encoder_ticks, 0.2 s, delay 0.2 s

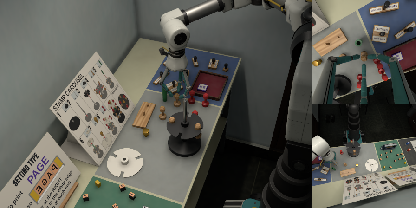R joints 75 56 -86 99 -103 80 8, 500 -241 65, 0 0 -100, -81 -59 0, 29, tips 0 -22 199, 18 10 199, -18 10 199. Torso joints 307. Base. Camera 74 830 1140, 31 -64 -70, -91 -40 -4
2897,2683,1065,3173,873,2954,2136,29,0,-22,199,18,10,199,-18,10,199,307,0,0,2048

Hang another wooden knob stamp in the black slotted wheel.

2888,2680,1062,3167,867,2943,2134,31,0,-22,200,20,11,200,-19,11,200,307,0,0,2048
